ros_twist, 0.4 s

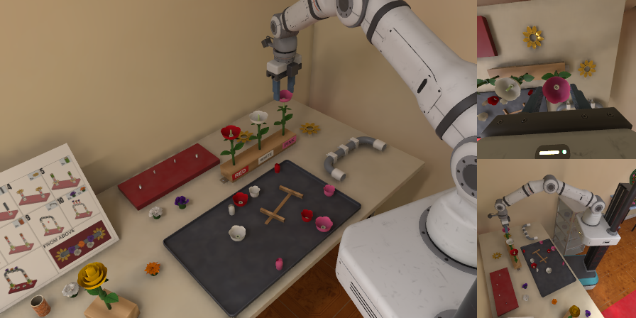R 775 5 927, 1 0 -100, 34 -94 1, 54. Base. Camera -202 500 1553, 73 -24 -63, -36 -93 -6

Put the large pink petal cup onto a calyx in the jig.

twist: {linear: {x: 0.000, y: 0.000, z: -0.024}, angular: {x: 0.00, y: 0.00, z: 0.00}}
gripper: {position: 0.054}
cmd_vel: {linear: {x: 0.000, y: 0.000}, angular: {z: 0.000}}
